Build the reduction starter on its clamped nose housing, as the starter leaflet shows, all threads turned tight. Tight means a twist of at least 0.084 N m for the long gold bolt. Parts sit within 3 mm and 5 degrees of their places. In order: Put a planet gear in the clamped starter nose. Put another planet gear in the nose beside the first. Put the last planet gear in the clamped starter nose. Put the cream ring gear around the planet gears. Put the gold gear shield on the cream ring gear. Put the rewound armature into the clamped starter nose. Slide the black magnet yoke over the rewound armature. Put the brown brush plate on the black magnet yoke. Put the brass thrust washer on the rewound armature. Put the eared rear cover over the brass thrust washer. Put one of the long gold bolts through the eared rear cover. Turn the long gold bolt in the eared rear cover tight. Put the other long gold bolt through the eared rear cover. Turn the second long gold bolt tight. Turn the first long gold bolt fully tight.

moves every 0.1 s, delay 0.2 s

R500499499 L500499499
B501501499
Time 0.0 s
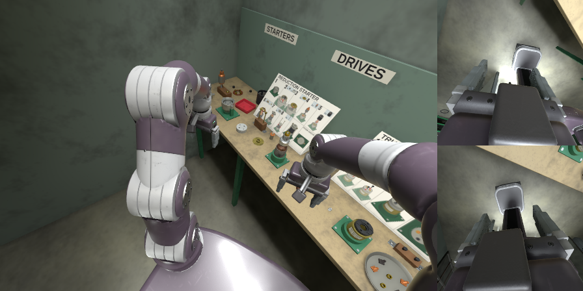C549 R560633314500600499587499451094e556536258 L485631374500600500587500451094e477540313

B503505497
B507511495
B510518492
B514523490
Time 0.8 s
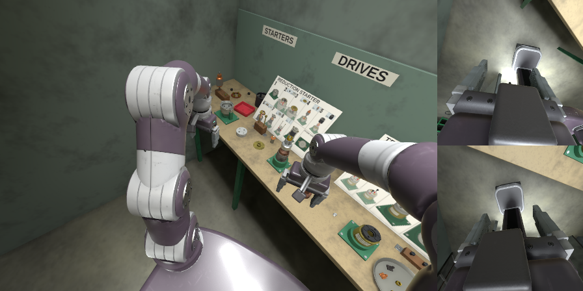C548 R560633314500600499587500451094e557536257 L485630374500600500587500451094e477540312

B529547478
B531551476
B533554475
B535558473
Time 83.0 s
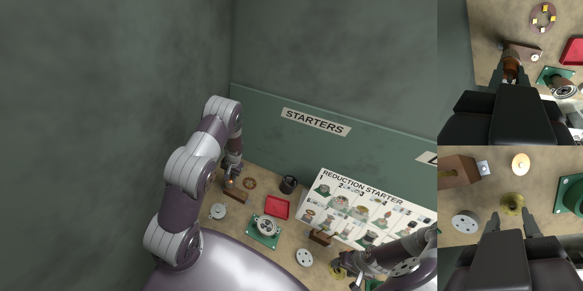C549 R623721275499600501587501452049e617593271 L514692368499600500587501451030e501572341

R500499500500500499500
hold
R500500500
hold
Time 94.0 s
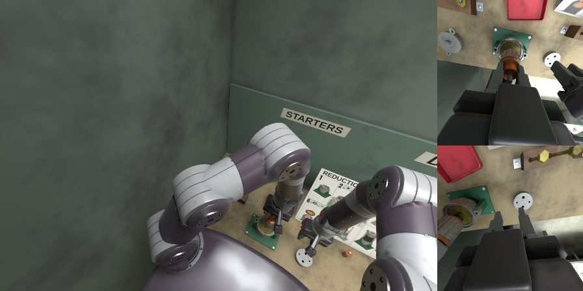C549 R586698297500600500587500451036e579571285 L553685315500600501587500451030e526564304

hold
hold
L499500499500500500515
hold
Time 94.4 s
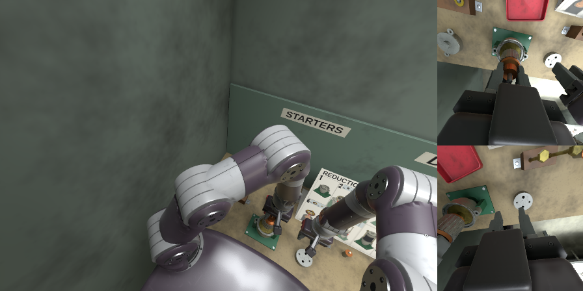C549 R586698297500600500587500451036e580571285 L554686316501600501587500451030e527565304

hold
L498499500
hold
hold
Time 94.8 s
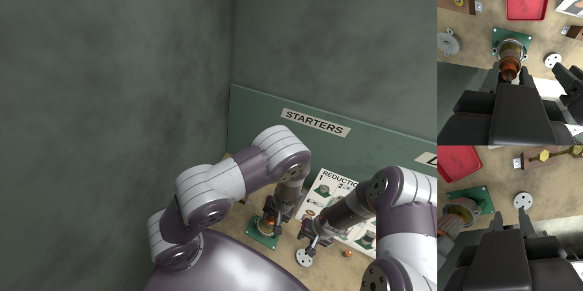C548 R586698297500600500587500451036e580572285 L554686316501600501587500451045e527566304

L500497504500499500505
L503493514500498500500
R498498505501500500507 L505497527500497500512
R495496516 L506508538500496500500
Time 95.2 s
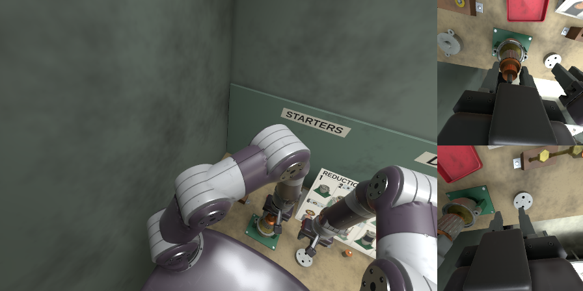C548 R586698297500600500587500451036e580572286 L554686317500600501588500452050e527565305

R492495529502500499515 L505519545500495500509
R490493540503500498500 L503524548500494500500
R490491547504500499512 L500525549500493500509
R491490550504500499500 L496526548501494500500
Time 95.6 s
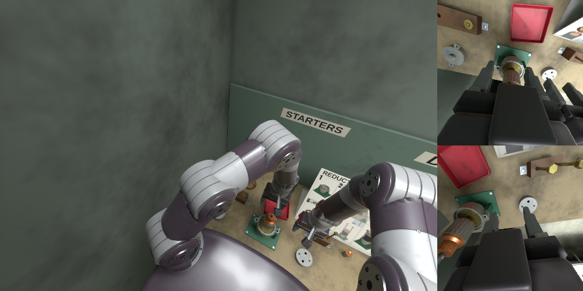C548 R584697306501600502587500451055e577571288 L557690333500600500590500457067e527571314

R494490550504500499513 L493527546501494499506
R498490551504500499500 L490529545501494499500
R502490552505500500510 L487530545501494500500
R505491552505500499500 L484530544501494500500
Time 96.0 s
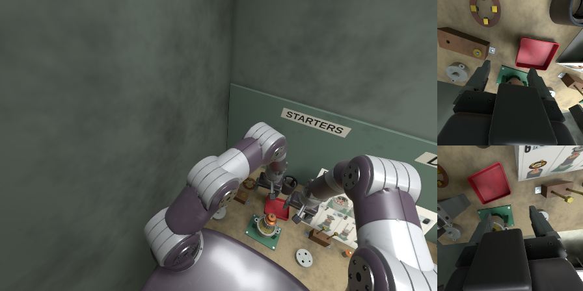C549 R582693326503600507587501451080e572572293 L555701353500600499594500465082e527584327

R509492551505499499504 L482529541501494500500
R512495549504499498500 L481528537501495500500
R515505545504500497500 L482525531502496500500
R516519540504500497500 L485519523501497499500
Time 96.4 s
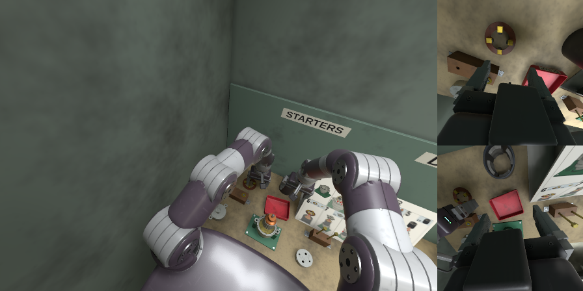C549 R585690348504599512587503451094e571577298 L549714370500600499596500473082e523599338

R517528535503500497500 L491512515501498499500
R518530531503500497500
R516526526503500497500
R512520519
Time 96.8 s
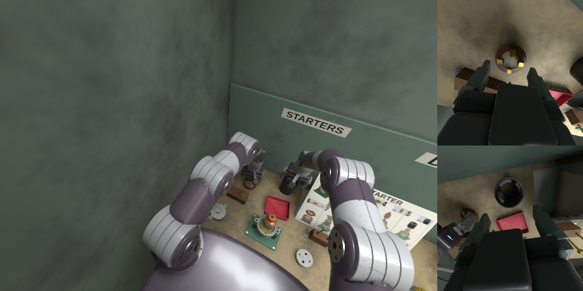C549 R592698364508598515587501451094e573591305 L544721379500600499597500477082e518609344

R508512511
L499499499
R501501499501500499500
R500499499
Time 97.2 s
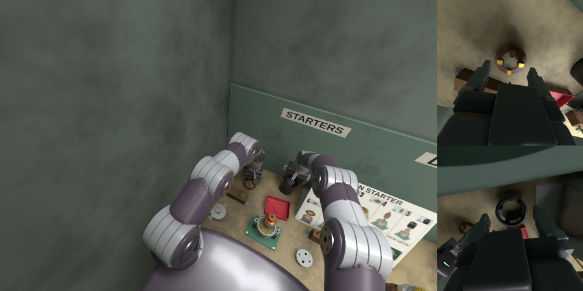C549 R596706372510598517587500451094e575605309 L544721379500600500597500477082e518609344

hold
hold
R500499498
R501499498 L501499499
hold
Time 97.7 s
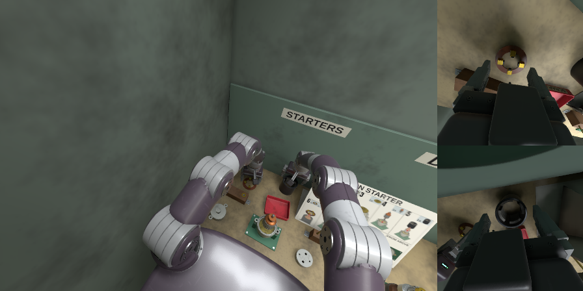C549 R596706372510598518587500451094e575606309 L544721379500600500597500477082e518609344

hold
hold
R499508498 L500507499500498500500
R499517498 L501515500500497500500
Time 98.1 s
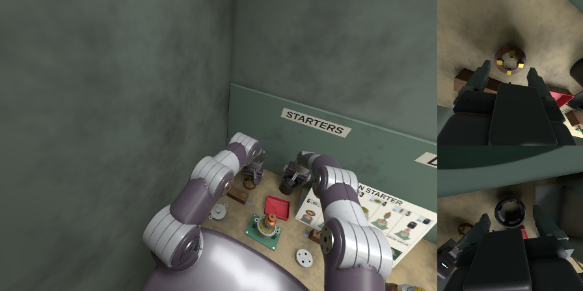C549 R596706372510598518587500451094e575606309 L544721379500600500597500477082e518610344

R499521499 L501518500
R499520499501501500500 L501514500501499500500
R499518499
R499514498 L499501498
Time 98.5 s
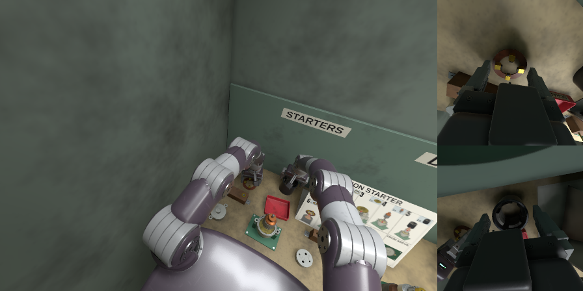C549 R596713372510598518587500451094e575611309 L545727380500600500598500480082e518615344

R500507499 L499499499500500500500
hold
R500499499
L500498499500500500460
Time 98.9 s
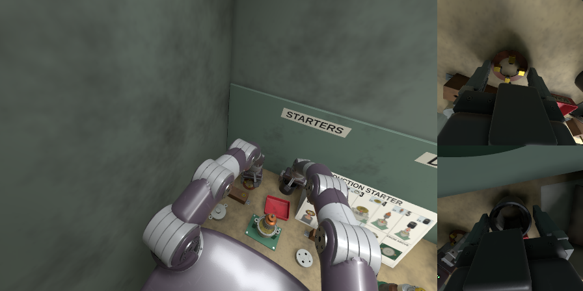C549 R596718372510598518587500451094e575617310 L545728380500600500598500480082e519617344

L500498499500500500460
L500499499500500500460
L499499499500500500490
L499499498500500500490
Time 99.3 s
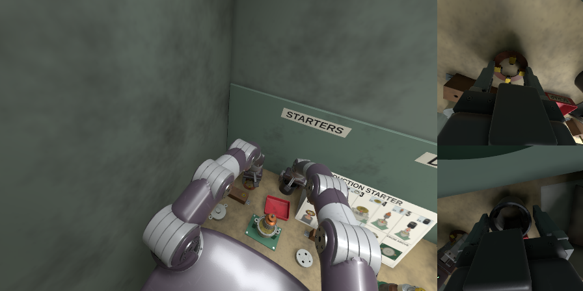C549 R596718372510598518587500451094e575617310 L545728380500600500598500480064e519617344

R499499499500500500460 L499499499500500500490
R499499499500500500460
R500499498500500500460 L500499499
R500499498500500500490
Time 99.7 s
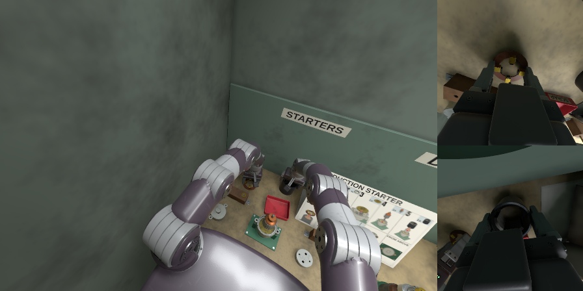C549 R596718372510598518587500451081e575617310 L545728380500600500598500480064e519617344

R500499499500500500490
R500499499500500500490
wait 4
R499487498
R498475496500499500500
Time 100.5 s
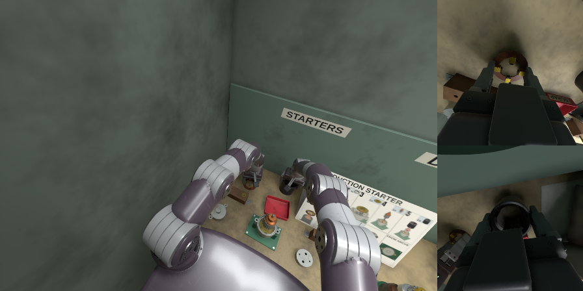C549 R596718372510598518587500451081e576617310 L545728380500600500598500480064e519617344

R493464491500494500500
R486458483501488500500
R481457476501484499500
R479458472500483499500
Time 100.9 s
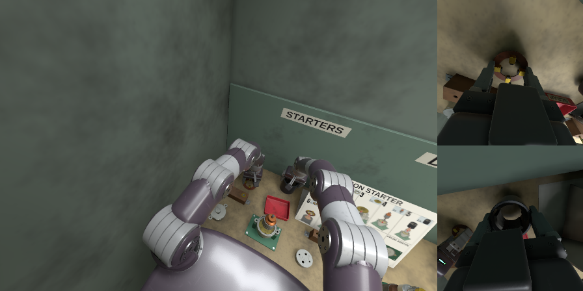C549 R594712369509598518589500454080e575608308 L545728379500600500598500480064e518617343

R477459469499487500500
R475458468499492500500
R474459466500495500500
R474459466500496500500
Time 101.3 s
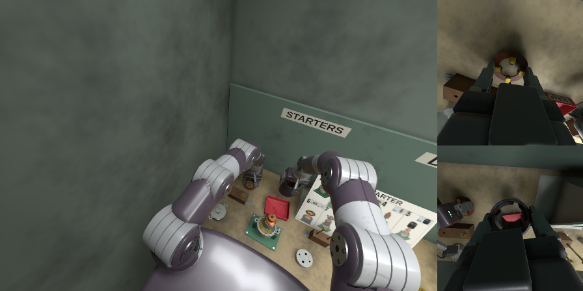C549 R587696359506598521596500474080e572586303 L545728379500600500598500480064e518617344

R475459466500496500500
R475459466500495500500
R474460466500494500500
R474460466499494500500
